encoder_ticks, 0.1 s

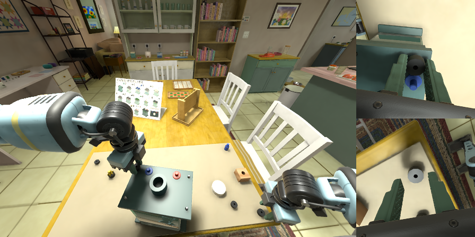R joints 99 82 -114 135 -118 66 -16, 280 -356 57, 0 0 -100, -97 26 0, 36. L joints 121 35 -99 119 -85 83 152, 403 118 231, 0 0 -100, 93 -36 0, 25. Torso joints 451. Base. Camera 173 -8 618, 78 -7 -62, -9 -100 0
3175,2986,747,3582,700,2804,1863,36,3426,2444,921,3399,1085,2993,3778,25,451,0,0,2048

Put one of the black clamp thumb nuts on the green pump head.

3175,2986,747,3582,700,2804,1863,36,3417,2443,915,3399,1075,2987,3780,0,451,0,0,2048
